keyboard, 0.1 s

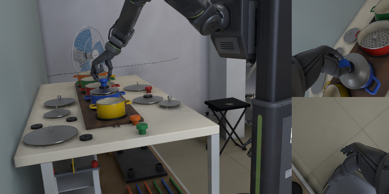R 533 736 1570, -76 64 -15, 53 73 43, 81, tips 13 -10 103, 18 89 104, 3 90 105, -11 90 102, -24 88 86. L -183 197 1159, 0 100 0, 100 0 -7, 25, tips 25 -20 104, 20 -60 106, 3 -55 104, -8 -36 47, -18 -35 43. Base. Camera 1177, -1 24 97, 100 6 0

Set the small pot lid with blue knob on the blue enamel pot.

L> f1 x15
